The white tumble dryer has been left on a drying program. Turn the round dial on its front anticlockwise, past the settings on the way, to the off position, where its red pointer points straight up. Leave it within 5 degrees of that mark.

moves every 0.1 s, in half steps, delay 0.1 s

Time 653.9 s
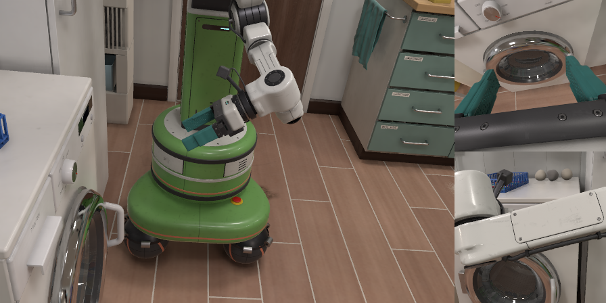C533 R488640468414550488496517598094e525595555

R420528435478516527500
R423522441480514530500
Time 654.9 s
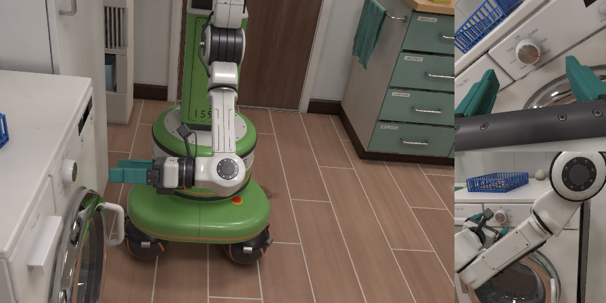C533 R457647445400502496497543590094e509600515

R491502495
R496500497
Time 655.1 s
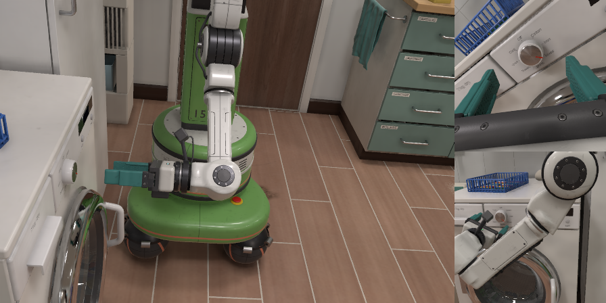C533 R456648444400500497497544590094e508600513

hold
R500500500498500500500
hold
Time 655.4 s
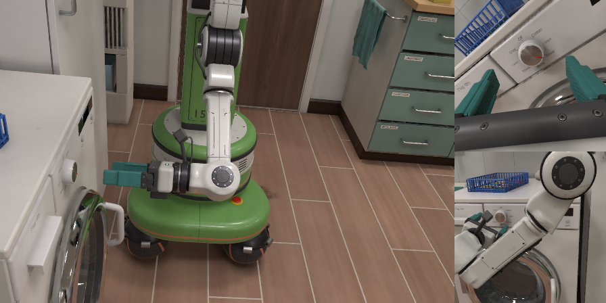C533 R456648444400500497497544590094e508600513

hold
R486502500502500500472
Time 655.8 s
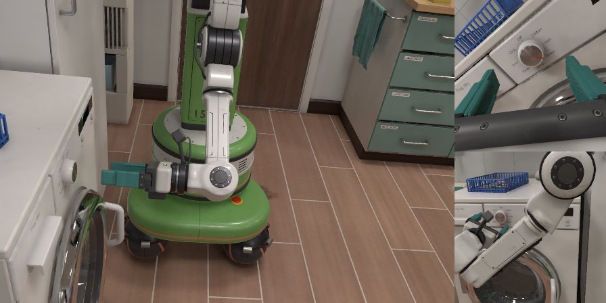C533 R453648444400500497497544590094e508599512

R440504496
R440502496
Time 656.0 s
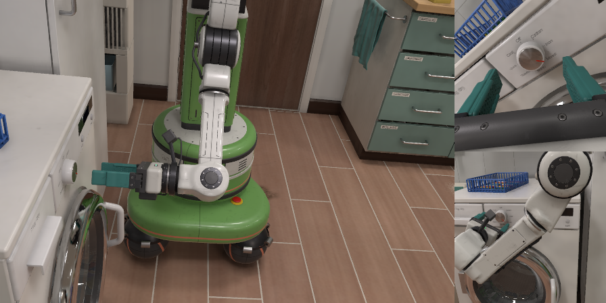C533 R446649443400500497497544590077e506599511

R446502497
R456502498
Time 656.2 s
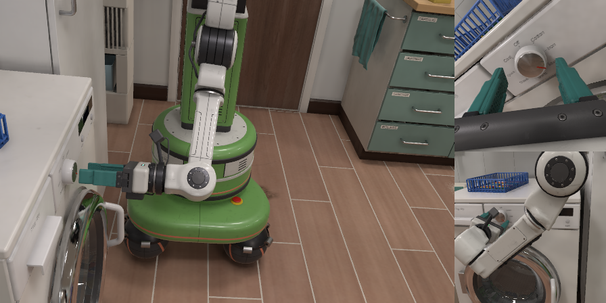C533 R441649443400500497497544590066e505599510

R466500500
R476500499500498500500
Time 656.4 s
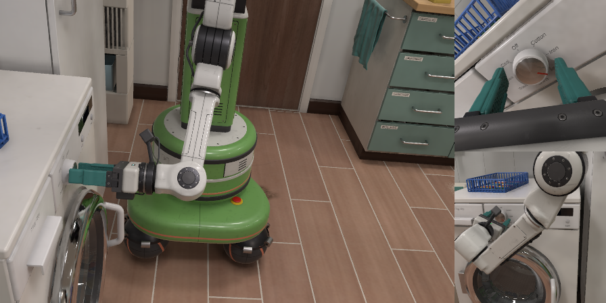C533 R437649443400500497497544590066e503599510

R484500500
hold
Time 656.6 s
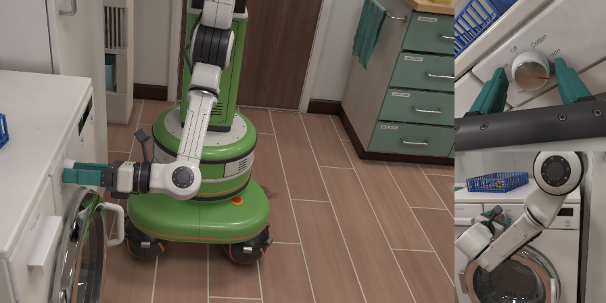C533 R435649443400500496497544590066e503599510

R498500500
hold
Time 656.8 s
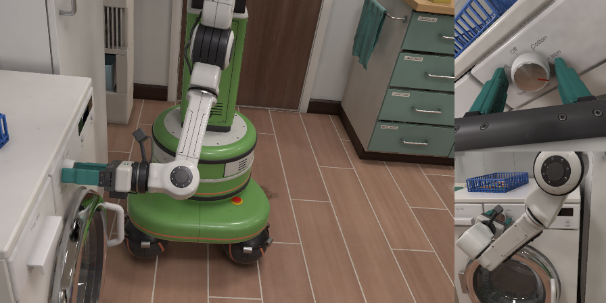C533 R435649443400500496496544590066e503599510

R500500500500500500460
R500498500500500500460
R500498500500500500460
hold
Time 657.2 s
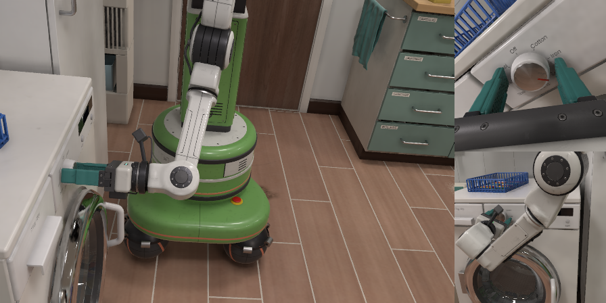C533 R435649443400500496496544590066e503599510

R500500500500500500460
R500500500500500500460
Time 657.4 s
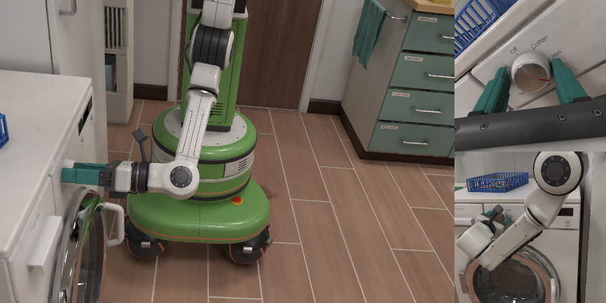C533 R435649443400500496497544590052e503599510

R500500500500500500490
R500500500500500500490
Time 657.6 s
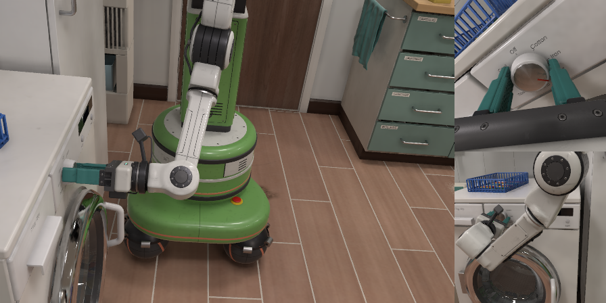C533 R435649443400500496497544590051e503599510

R500500500500500500490
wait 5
R500500500518500500500
R500500500538500501500
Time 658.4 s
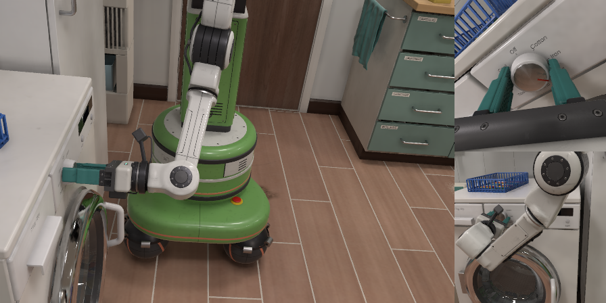C533 R435649443400500496497539592051e503599510

R500500500560500502500
R500500500576500502500
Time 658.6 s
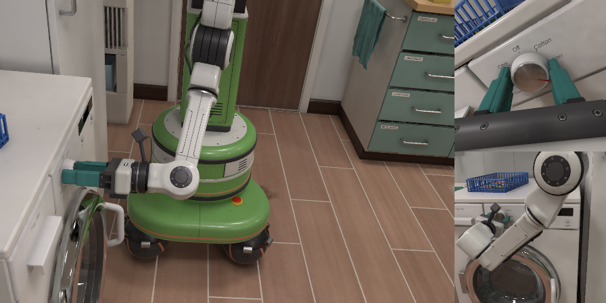C533 R435649443400500496496520598051e503599510

R500500500588500504500
R500500500595500502500
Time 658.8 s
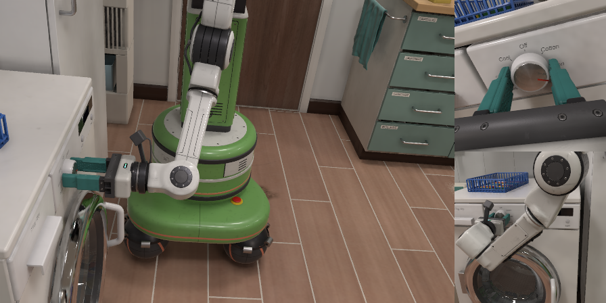C533 R435649443400500496496488599051e503599510

R500500500598500503500
R500500500600500503500
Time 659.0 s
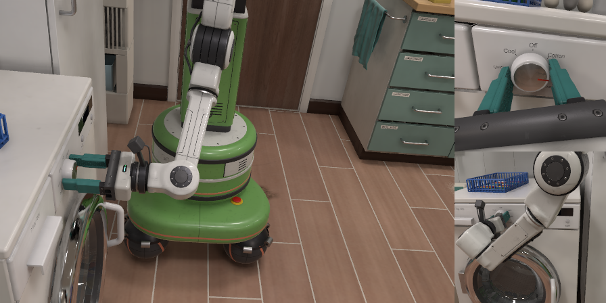C533 R435649443400500497497454589051e503599510

R500500500600500503500
R500500500598500503500
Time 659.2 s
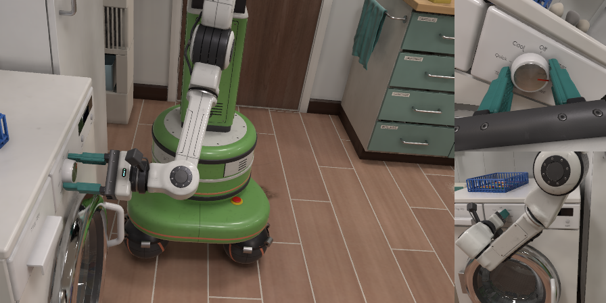C533 R435649443400500497498425566051e503599510

R500500500598500503500
R500500500596498503500
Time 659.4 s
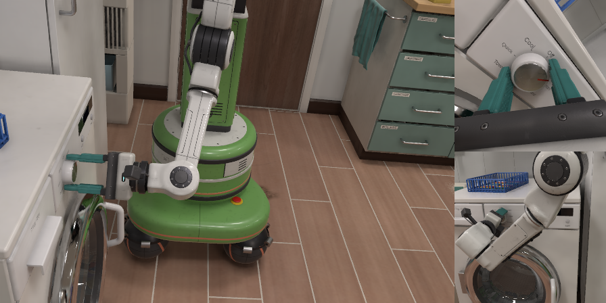C533 R435649443400500497499407536051e503599509

R500500500586498503500
R500500500574500502500
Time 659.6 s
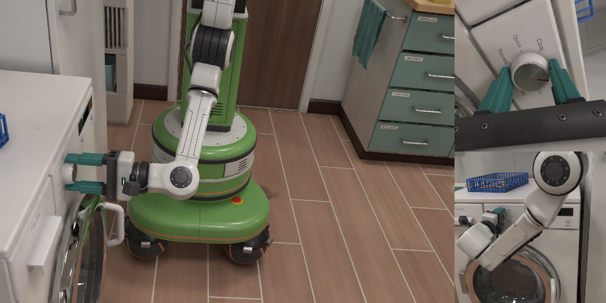C533 R435649443400500496500400504051e503599510

R500500500556500501500
R500500500540500501500
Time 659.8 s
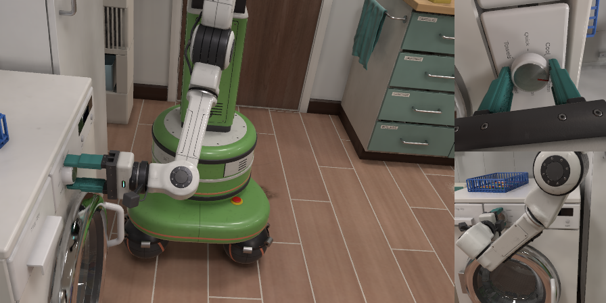C533 R435649443400500496501402482051e503599510

R500500500526500499500
R500500500516500500500
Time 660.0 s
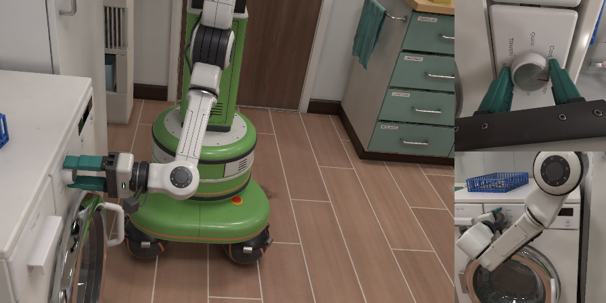C533 R435649443400500496502404472051e503599510

R500500500508500499500
hold
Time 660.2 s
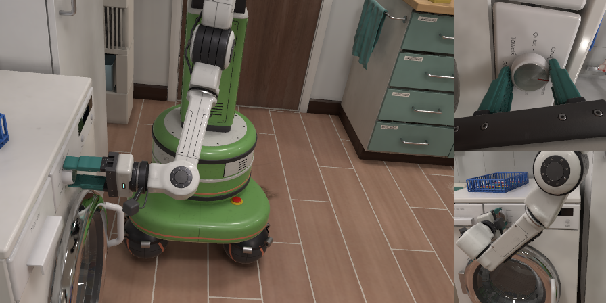C533 R435649443400499496502405468051e503599510

hold
R500500500498500498514
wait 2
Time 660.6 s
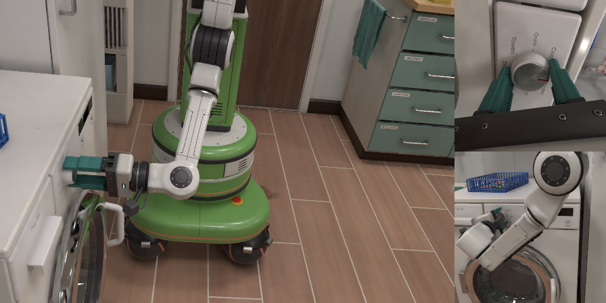C533 R435649443400500496502405469051e503599510

hold
hold
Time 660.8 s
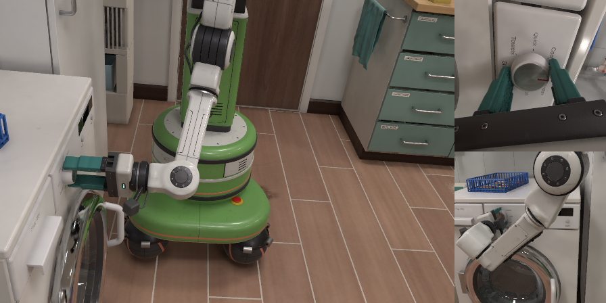C533 R435649443400500496502405469053e503599510

hold
R502500500500500500529
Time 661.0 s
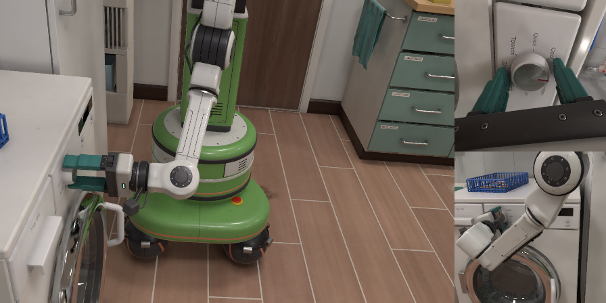C533 R435649443400500496501405469065e503599510

R514498500
R532498500
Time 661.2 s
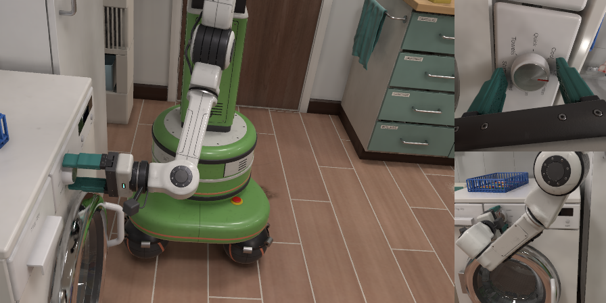C533 R435649443400500496501405469078e504599510

R554500503
R570500503
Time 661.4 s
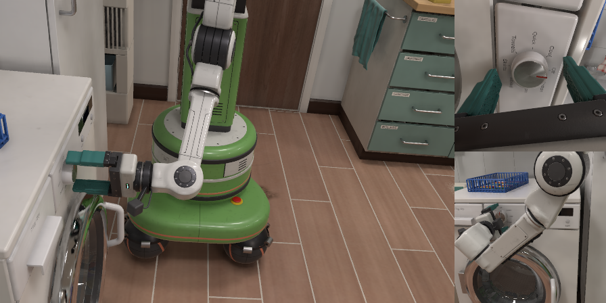C533 R439649443400500496501405469094e505599511

R578500502
R576498504
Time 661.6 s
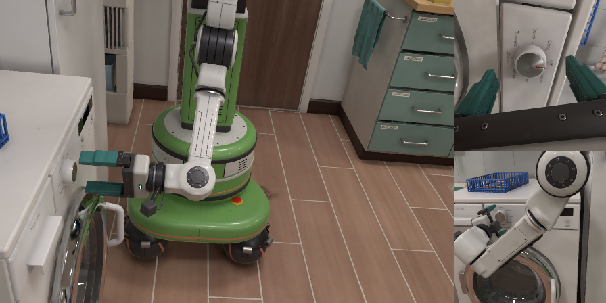C533 R447649443400500496501405469094e507599512

R566498503
R554500503
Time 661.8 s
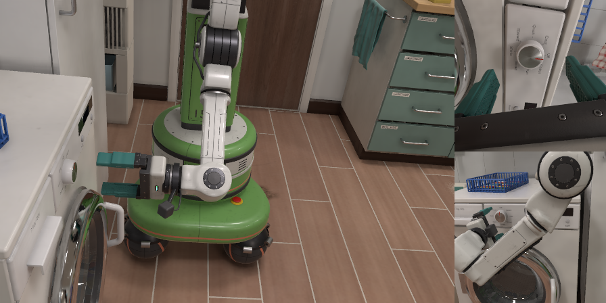C533 R455649444400500496501405469094e509599512

R536500501
R520498501
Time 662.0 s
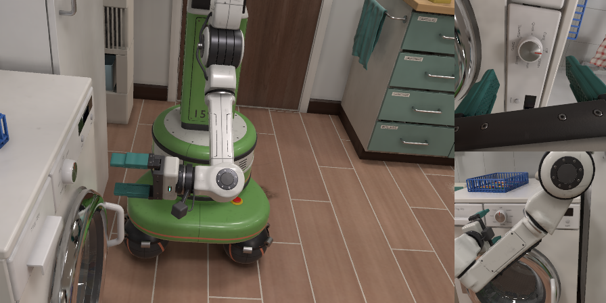C533 R460649444400500496501405469094e509599511

R508498499
hold
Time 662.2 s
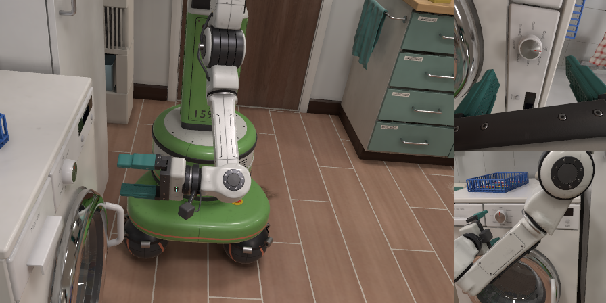C533 R462649444400500496501405469094e510599511

R500500500
hold
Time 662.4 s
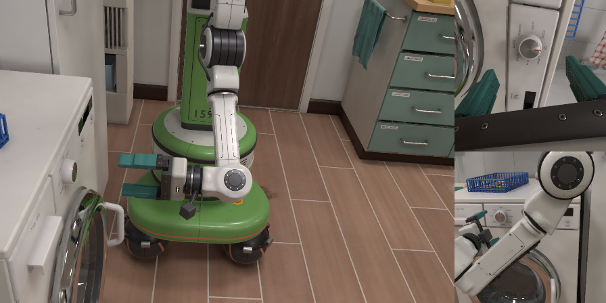C533 R462649444400500496501405469094e510599511

hold
hold
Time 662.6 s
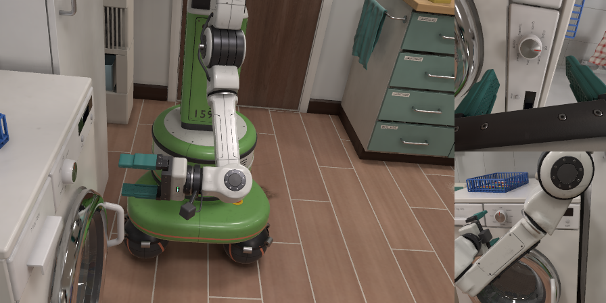C533 R462649444400500496501405469094e510599511

hold
hold
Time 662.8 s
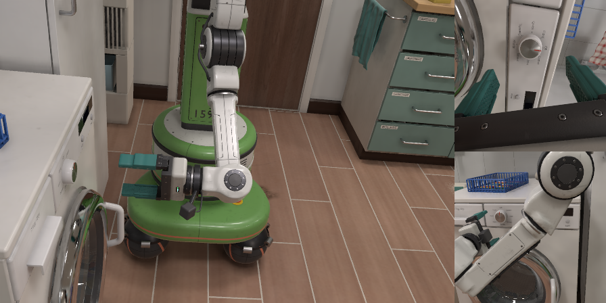C533 R462649444400500496501405469094e510599511

hold
hold
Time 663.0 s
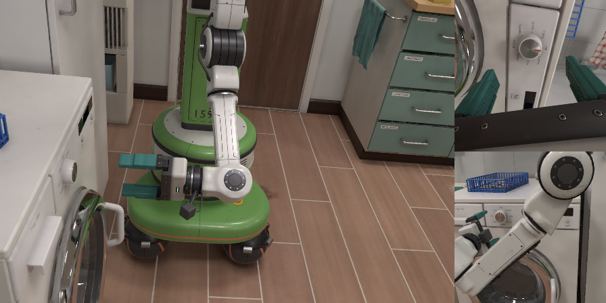C533 R462649444400500496501405469094e510599511

done
